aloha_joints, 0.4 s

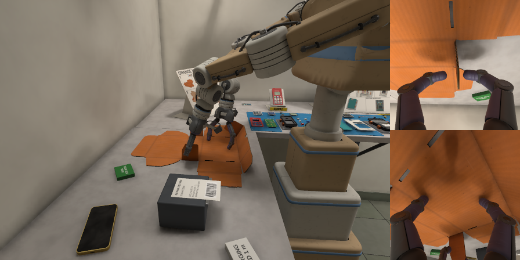R joints 64 4 -97 70 -59 -25 12, 390 -35 18, 15 17 -97, -74 68 1, 97, tips 0 -59 146, 0 54 146. L joints 66 3 -88 52 -56 -31 36, 510 96 40, 34 -4 -94, 3 100 -4, 27, tips 0 22 130, 0 -22 131. Torso joints 594. Base. Camera 414 800 412, 9 -92 -38, -100 -9 -1
[1.146, 0.053, -1.538, 0.901, -0.980, -0.538, 0.633, 0.22, 0.000, 0.022, 0.130, 0.000, -0.022, 0.131, 1.125, 0.064, -1.689, 1.229, -1.030, -0.430, 0.211, 0.77, 0.000, -0.059, 0.146, 0.000, 0.054, 0.146, 0.594, 0.000, 0.000, 0.000]

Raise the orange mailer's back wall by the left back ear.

[1.147, 0.053, -1.540, 0.908, -0.980, -0.549, 0.639, 0.15, 0.000, 0.018, 0.130, 0.000, -0.016, 0.131, 1.109, 0.055, -1.703, 1.209, -1.016, -0.439, 0.206, 0.76, 0.000, -0.057, 0.146, 0.000, 0.056, 0.147, 0.593, 0.000, 0.000, 0.000]
